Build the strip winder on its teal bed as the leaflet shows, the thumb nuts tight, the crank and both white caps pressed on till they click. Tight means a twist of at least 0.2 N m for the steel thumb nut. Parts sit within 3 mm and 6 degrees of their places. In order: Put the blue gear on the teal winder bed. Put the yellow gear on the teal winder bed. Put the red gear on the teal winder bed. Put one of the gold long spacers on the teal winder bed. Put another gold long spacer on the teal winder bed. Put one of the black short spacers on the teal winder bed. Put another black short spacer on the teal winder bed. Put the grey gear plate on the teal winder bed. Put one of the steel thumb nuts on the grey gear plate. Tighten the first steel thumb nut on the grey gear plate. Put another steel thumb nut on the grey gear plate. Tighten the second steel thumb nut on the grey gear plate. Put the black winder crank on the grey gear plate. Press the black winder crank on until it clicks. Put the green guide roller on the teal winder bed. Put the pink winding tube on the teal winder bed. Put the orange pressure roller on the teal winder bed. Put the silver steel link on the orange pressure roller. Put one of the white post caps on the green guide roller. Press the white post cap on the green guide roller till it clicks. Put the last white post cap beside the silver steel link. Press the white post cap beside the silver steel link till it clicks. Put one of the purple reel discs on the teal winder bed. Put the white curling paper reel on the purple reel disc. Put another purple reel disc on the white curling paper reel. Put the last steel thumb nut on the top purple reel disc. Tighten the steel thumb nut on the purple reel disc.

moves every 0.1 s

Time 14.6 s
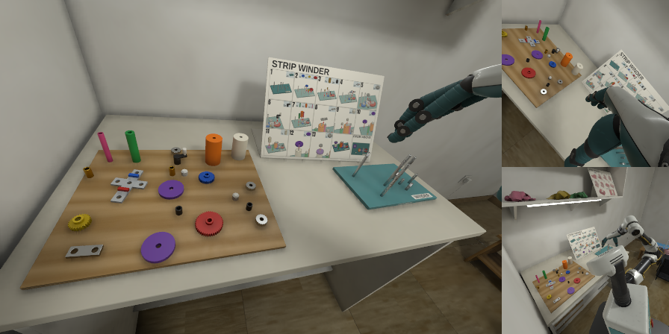C538 R563525297500600500449500586096t515488623i521606624m504606625r487607622l472604602e624532245 E468523

R499497498
R499495498e501502505
R499491497e502498506
R499484497501500500500e503493508
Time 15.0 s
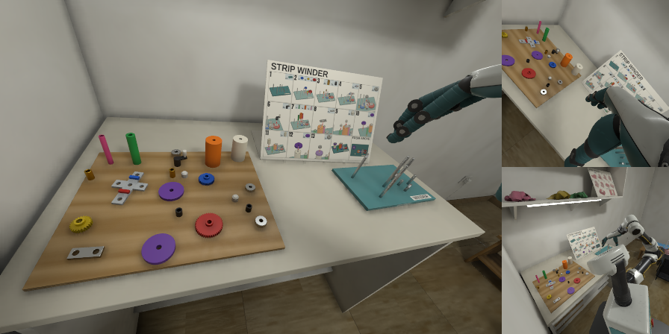C538 R562525298500600500449500586096t515488623i521606624m504606625r487607622l472604602e624533246 E468523

R499479497e504489512
R499474497e504481508
R499471497500500500500e504471497
R499468497e502462484
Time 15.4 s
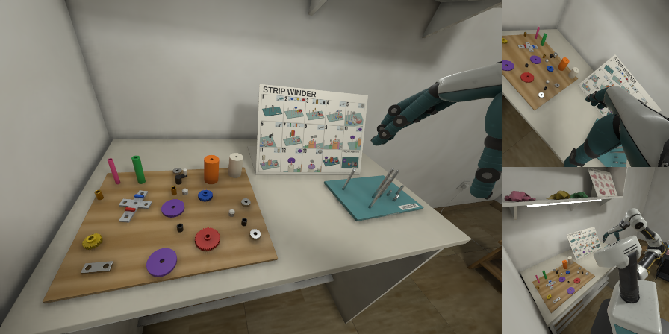C535 R559527304500600501448499586096t515488623i521606624m504606625r487607622l472604602e621535252 E468523

R498471498e503469493
R498474498e504479506
R497476500e504483511
R498476500e504481508
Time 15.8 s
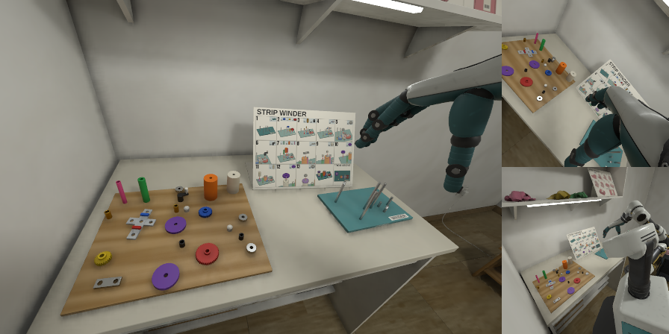C533 R555529310499600501448499585096t515488623i521606624m504606625r487607622l472604602e619535256 E468523

R498475499e503478504
R497475499e503477502
R497476499e503481507
R497476499e503481507
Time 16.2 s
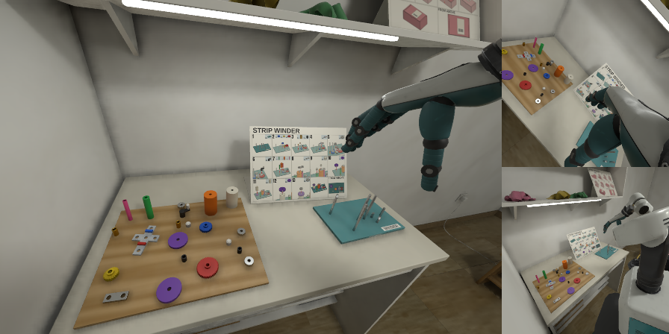C530 R551532315500600501448499585096t515488623i521606624m504606625r487607622l472604602e617536261 E468523

R497476500e503481506
R497474500e502473498
R497476500e502477502
R497475500e502476499
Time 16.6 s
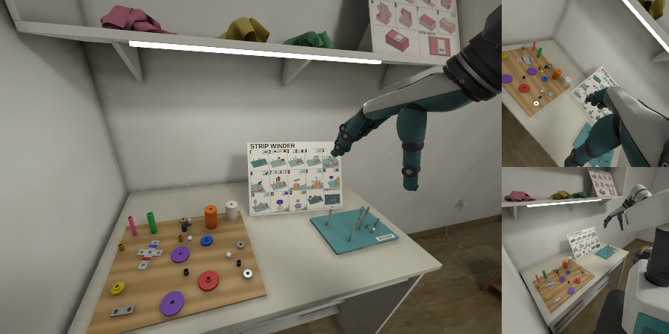C528 R548534320500600501447499585096t515488623i521606624m504606625r487607622l472604602e615536265 E468523

R497477500e502478501
R497477501e502479502
R497477501e501477500
R497477501e501476499
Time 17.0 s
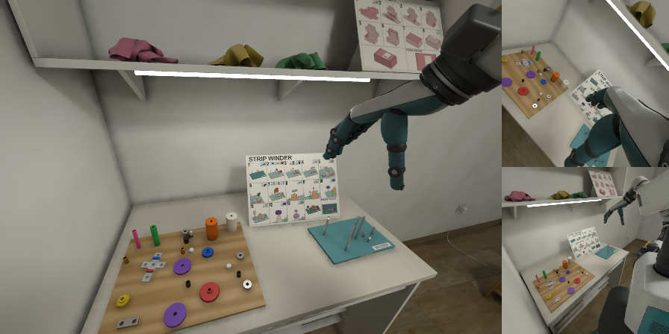C527 R546535324500600501447499585096t515488623i521606624m504606625r487607622l472604602e613534266 E468523

R497481500e502488512
R497486501500500500500e502507533
Re501511528
Re499504511
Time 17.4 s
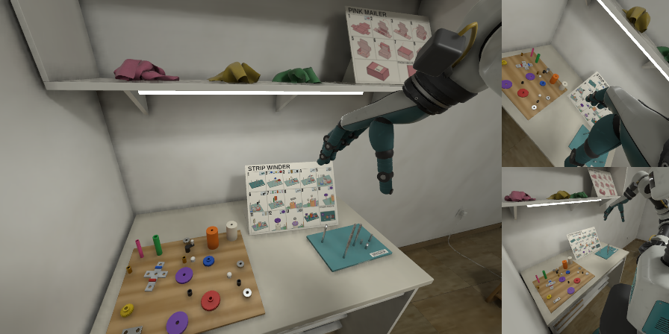C526 R544538326500600501447499585096t515488623i521606624m504606625r487607622l472604602e612539276 E468523

R497498500e500500500
R497496498500500499500e500499500
Re500500503
Re500503504
